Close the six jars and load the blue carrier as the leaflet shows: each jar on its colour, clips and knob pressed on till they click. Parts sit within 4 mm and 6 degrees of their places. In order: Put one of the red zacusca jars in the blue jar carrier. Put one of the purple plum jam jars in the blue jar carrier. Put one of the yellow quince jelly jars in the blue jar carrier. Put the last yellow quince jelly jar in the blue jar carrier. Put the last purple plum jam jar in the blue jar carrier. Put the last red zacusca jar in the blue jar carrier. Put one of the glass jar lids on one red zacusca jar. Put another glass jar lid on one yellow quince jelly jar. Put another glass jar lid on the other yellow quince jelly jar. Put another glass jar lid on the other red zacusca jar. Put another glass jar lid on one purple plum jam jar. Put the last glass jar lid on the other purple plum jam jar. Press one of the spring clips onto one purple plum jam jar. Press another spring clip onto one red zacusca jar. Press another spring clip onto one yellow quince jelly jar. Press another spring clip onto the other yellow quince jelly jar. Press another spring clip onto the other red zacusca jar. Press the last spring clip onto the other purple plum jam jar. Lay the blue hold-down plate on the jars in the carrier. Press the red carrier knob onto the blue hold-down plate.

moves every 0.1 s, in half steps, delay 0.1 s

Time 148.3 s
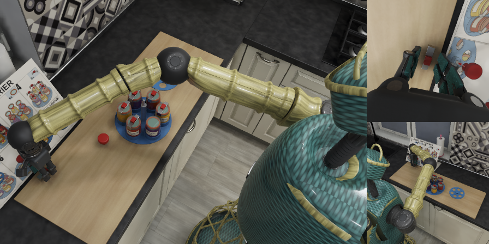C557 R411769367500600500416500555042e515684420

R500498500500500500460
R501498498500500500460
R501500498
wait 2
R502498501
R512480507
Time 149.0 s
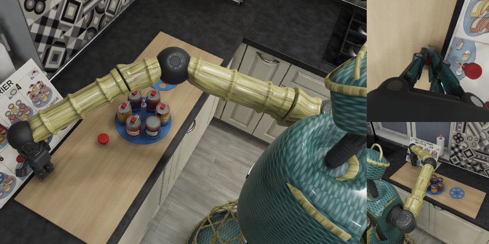C557 R411768367500600500416500555015e515683420

R529458515500498500500e517466539
R553444527500496500500e530450565
R571444536e540440578
R580450541498498499500e547438582
R581454542500498497500e551444580
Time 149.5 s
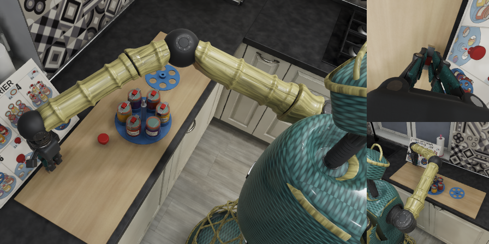C557 R419760371499600500415499553015e521673432

R583458544500496497500e554450577
R586460543e556452573
R587466545e560458572
R587466545500498497500e563458569
R589468546e564464567
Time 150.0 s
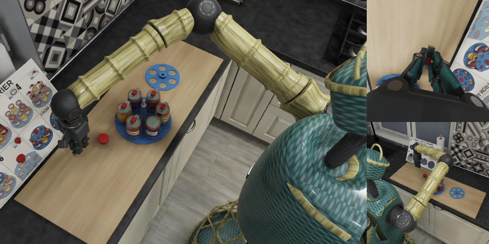C557 R443747383498600500414499551015e537658453

R589470546500498497500e565466563
R589474546500498497500e568472562
R591478547500498497500e572474560
R591482547500498497500e575478560
R591484547500496497500e576482559
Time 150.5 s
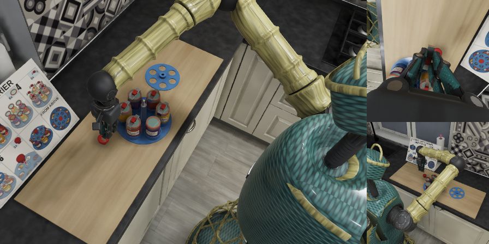C557 R467740396499600500413499550015e555649471

R591488547e577486557
R592496548500498497500e580490554
R591504547500498497500e578498553
R586514543500496497500e574504549
R569522535e557508538
